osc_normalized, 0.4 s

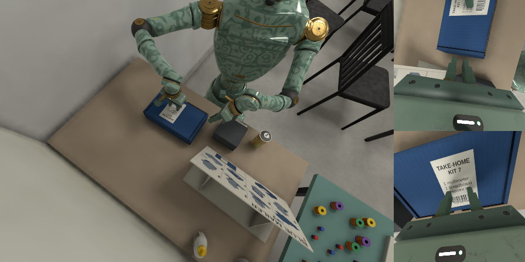R 462 -329 102, 1 0 -100, -37 -93 0, 36. L 516 -134 149, 16 -60 -79, -84 34 -43, 14. Base. Camera 874 -193 897, -36 0 -93, -17 98 7

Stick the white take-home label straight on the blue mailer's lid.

[-0.090, 0.037, -0.108, 0.000, 0.000, 0.000, 0.34, 0.000, 0.000, 0.000, 0.000, 0.000, 0.000, 0.74, 0.000, 0.000, 0.000]
